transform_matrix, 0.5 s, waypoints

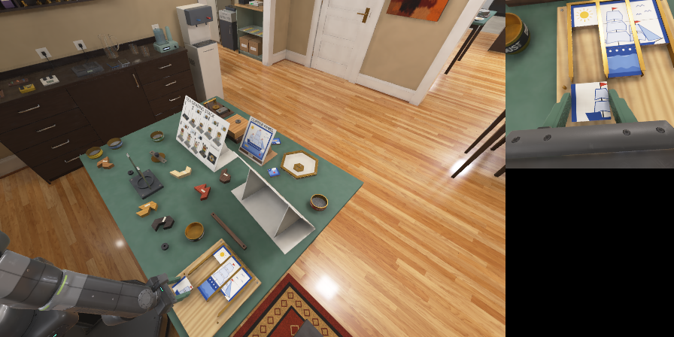R 356 418 866, 6 60 -80, 99 -11 0, 57. Base. Camera 695 439 1728, -45 51 -73, 76 65 -1
matrix: 0.083 0.994 0.065 0.356 0.795 -0.105 0.597 0.418 0.601 0.002 -0.799 0.866; gripper: 0.057
base: 0.000 0.000 0.000

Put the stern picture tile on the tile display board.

matrix: 0.080 0.995 0.054 0.358 0.793 -0.096 0.602 0.420 0.604 -0.006 -0.797 0.852; gripper: 0.072
